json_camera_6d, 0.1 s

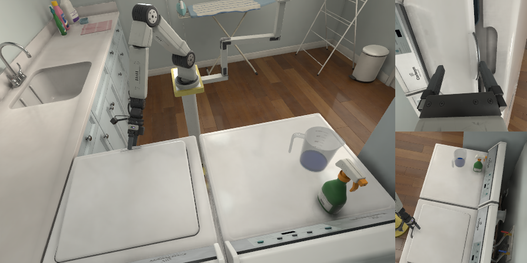R -286 62 987, -15 99 5, -4 -5 100, 68. Camera 773, -10 -71 -70
{"arm": {"position": [-0.286, 0.062, 0.987], "rotation": [-0.988, -0.148, -0.044, -0.036, -0.054, 0.998], "gripper": 0.068}}

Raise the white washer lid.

{"arm": {"position": [-0.292, 0.026, 0.938], "rotation": [-0.980, -0.200, -0.005, -0.026, 0.104, 0.994], "gripper": 0.068}}
